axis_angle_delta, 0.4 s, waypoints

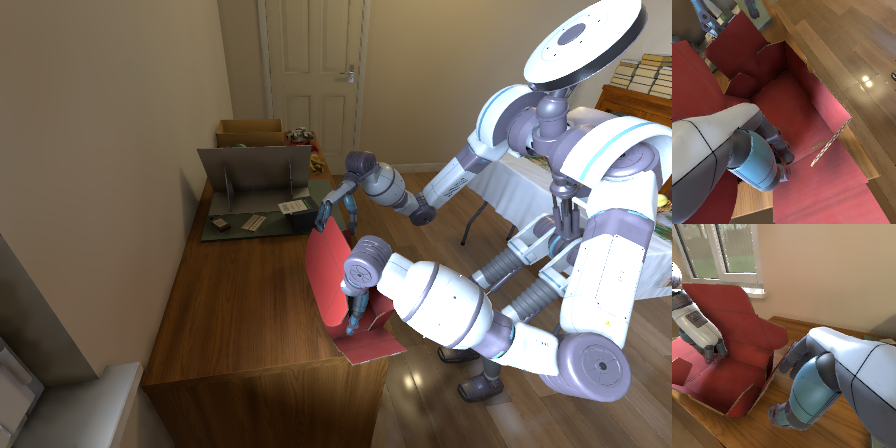R 694 -84 119, -3 55 -83, 98 18 9, 55, tips 21 20 153, 31 95 155, 6 96 154. L 741 223 39, 9 34 -94, -14 93 33, 0, tips 18 -48 152, 33 -66 155, 6 -70 153. Base. Camera 926 737 726, -21 -80 -56, -97 23 4

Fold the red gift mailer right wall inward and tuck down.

right position: -1.9 1.8 4.4; rotation: -0.67 -0.62 -0.42 23.2; gripper: 3.8; thumb: 0.0 0.7 0.0; index: 0.0 -0.7 0.0; middle: 0.0 -0.6 0.0
left position: -0.5 0.1 -0.8; rotation: 0.63 0.77 -0.11 6.9; thumb: 0.7 -2.7 -1.1; index: -0.4 1.9 -0.9; middle: 0.0 0.7 -0.3
base: 0.0 0.0 0.0
